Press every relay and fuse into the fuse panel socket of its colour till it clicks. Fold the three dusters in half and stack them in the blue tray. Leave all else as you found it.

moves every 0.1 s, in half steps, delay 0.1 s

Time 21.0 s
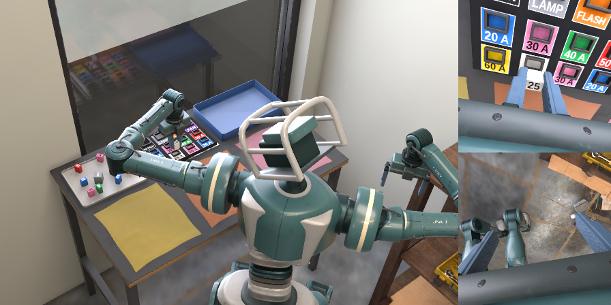C545 R651839557500600500596500470110e686805493 L461860621500600500580500560022e425807554

hold
hold
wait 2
L500502500
L500506500
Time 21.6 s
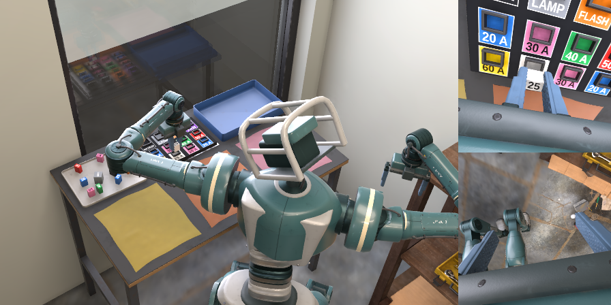C545 R651839557500600500596500470110e686805493 L461861621500600500580500560022e425807554

L497508500
L499506501
L500506500
L501508499
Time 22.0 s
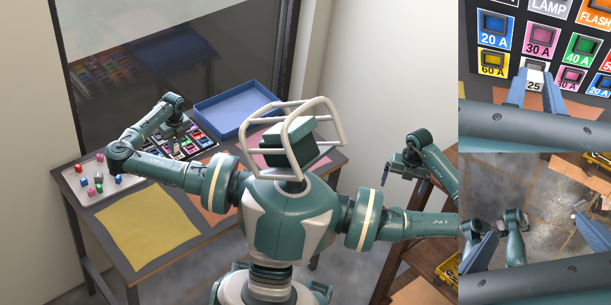C545 R651839557500600500596500470110e686805493 L461863621500600500580500560022e425807554

L500508500
L500506500
L500504500
hold
